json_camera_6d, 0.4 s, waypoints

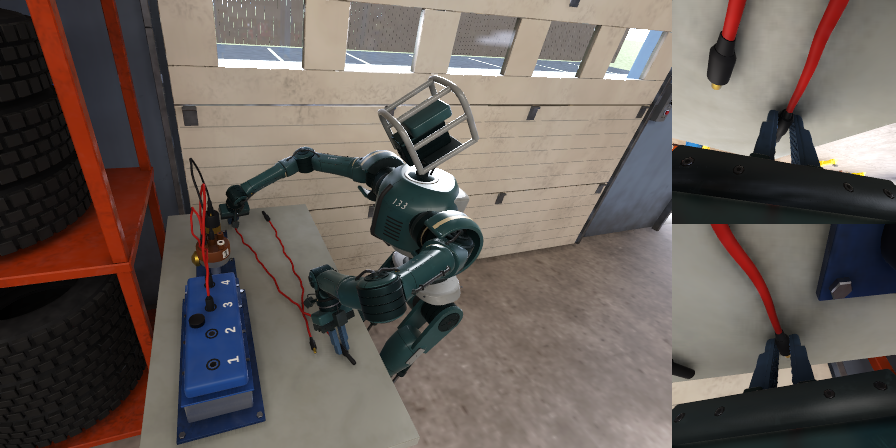R -434 -14 1480, -32 44 84, -88 19 -43, 15. L 16 346 990, 26 96 12, 78 -28 55, 16. Base. Camera 839, 8 -84 -54
{"right": {"position": [-0.434, -0.014, 1.480], "rotation": [0.353, 0.876, -0.328, -0.881, 0.193, -0.433], "gripper": 0.015}, "left": {"position": [0.016, 0.346, 0.990], "rotation": [-0.564, 0.047, 0.824, 0.785, -0.279, 0.553], "gripper": 0.016}, "base": [0.000, 0.000, 0.000]}

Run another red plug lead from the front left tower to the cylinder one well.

{"right": {"position": [-0.433, -0.016, 1.480], "rotation": [0.349, 0.873, -0.340, -0.885, 0.187, -0.427], "gripper": 0.000}, "left": {"position": [0.016, 0.345, 0.989], "rotation": [-0.573, 0.032, 0.819, 0.782, -0.278, 0.558], "gripper": 0.000}, "base": [0.000, 0.000, 0.000]}
